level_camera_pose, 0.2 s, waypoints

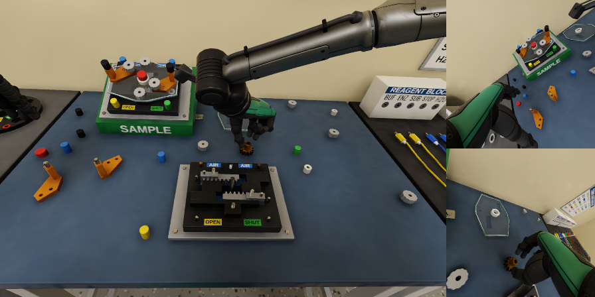R 76 333 393, 12 99 0, 68 -8 73, 25, tips 15 27 125, 24 66 125, 6 67 125, -10 40 66, -22 39 60. L -306 226 249, 0 100 0, 10 0 -100, 96, tips 15 12 123, 21 -106 124, 4 -106 125, -13 -107 122, -28 -104 102. Base. Head -16 32. Camera 380, 4 69 73, 100 -6 0
R519583348512599500568492573025t500500500i500500500m500500500r500500500l500500500 L423557312500600500510500400096t500500500i500500500m500500500r500500500l500500500 B500500500 E500500

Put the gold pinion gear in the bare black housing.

R519583348505600505568493573025t499501500 L424556312500600500510500400096 E499500
